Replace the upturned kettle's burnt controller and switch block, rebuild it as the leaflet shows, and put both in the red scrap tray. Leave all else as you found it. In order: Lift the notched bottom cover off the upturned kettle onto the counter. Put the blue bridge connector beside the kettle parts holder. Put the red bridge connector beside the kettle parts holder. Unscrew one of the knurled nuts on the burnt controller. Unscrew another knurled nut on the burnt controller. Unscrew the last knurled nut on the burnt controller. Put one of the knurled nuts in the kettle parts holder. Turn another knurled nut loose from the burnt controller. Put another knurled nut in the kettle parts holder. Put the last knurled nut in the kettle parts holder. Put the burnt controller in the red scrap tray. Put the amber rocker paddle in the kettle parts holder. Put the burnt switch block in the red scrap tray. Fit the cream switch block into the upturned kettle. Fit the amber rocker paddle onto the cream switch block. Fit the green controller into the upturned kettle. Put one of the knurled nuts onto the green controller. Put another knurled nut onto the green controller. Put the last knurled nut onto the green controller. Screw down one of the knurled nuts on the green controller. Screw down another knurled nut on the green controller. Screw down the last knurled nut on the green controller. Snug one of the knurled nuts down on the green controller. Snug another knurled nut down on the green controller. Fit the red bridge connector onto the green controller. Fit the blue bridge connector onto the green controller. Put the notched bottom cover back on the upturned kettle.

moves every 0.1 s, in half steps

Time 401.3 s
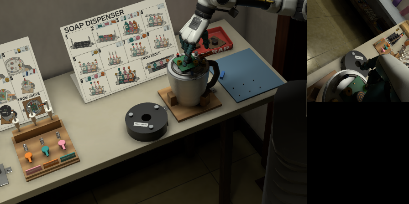C544 R509778593499600505434503425071t515488623i515606624m506544574r490541566l479539560e602743603

R500492497506462503500t501518502i500482502
R499494496506450506500t500517501
R499498496503446506500t500512500i500488500
R500500497501444507500t500511500i500489500
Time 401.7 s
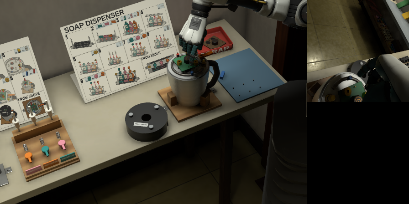C544 R509778593494600507459504409045t515506624i515588626m506544574r490541566l479539560e595747600

R500500497501444507500t500514500i500488500
R503502497500444508500t500514500i500488500
R503504497497446509500t500510500i500488500
R501508499496450507500t500509500i500488500
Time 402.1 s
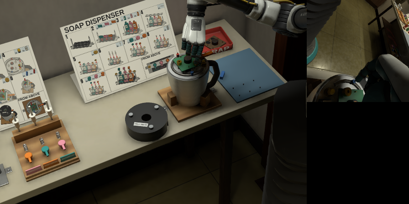C544 R509779592485599501501502400021t515521625i515572626m506544574r490541566l479539560e587750597

R501510499496460507500t500508500i500494500
R500506497496476504500t500503500i500495500
R501500496499492501500
Rt500506498i500491498m500500499r500500499l500500499
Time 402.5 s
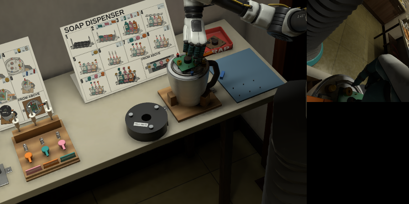C544 R509780592483598497516499401013t515526625i516565626m506544574r490541566l478539560e582752594

Rt500502500i500499500m501500500r500499500l501500500
R501496499m500500501
Rm500500501r500500501
Ri499502500
R501496499
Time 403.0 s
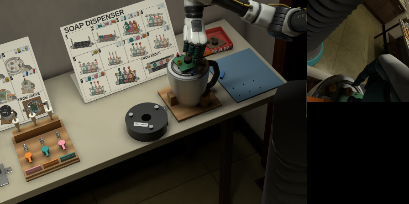C544 R509780592483598497515500401011t515528625i515565626m506544575r490540566l479539560e582752594

R503496500
hold
hold
R500496497
hold
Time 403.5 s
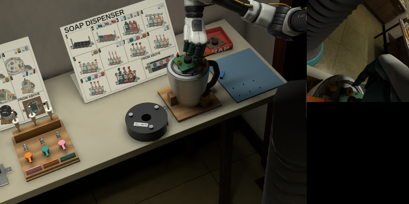C544 R509780592483598497515500401011t515528625i515565625m506544575r490540566l479539560e583752595

R500502497
R501512496
R501518496503500500500
R501518496
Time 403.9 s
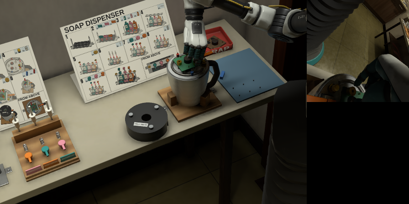C544 R509783592483598498515501401011t515528625i515565625m506544575r490540566l479539560e583753594

R500512497
R500506497
R501502499t500506500i501495500
R501500499
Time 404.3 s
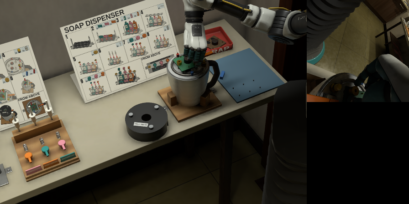C544 R509785592483598498515501401008t515530625i515563626m506544575r490540566l479539560e583754593

Rt500502500i500498500
Rt500505498i500496498m500500499r500500499l500500499
Rt501510496i501490496m500500497r500500497l500500498
Rt501515495i502487495l500500497
R500496497500502500500i502488496m500500497r500500497
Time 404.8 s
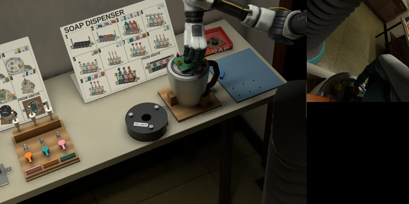C544 R509785592483598498515501401005t515533624i516561625m506544572r490540564l479539557e583754592

R501496496500506500500t501513496m500500497r500500497l501501497
R501496496500530500500m500500497r500500497
R501496496500568500500m500500497r500500497l501501498
R503496494500596500500t502513496m500500497r500500497l500500498
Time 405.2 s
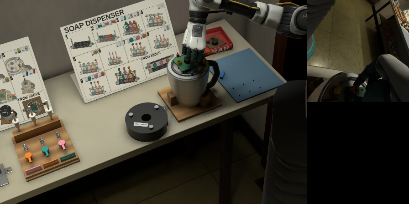C544 R509785592484599504484501401004t514533624i516560625m507544569r490540560l479540555e590752596

R503496494499600501500
R500496494500594503500m500500497r500501497l500500498
R497496494501590501500
R497496494501590501500t505511497m500500497l500501498
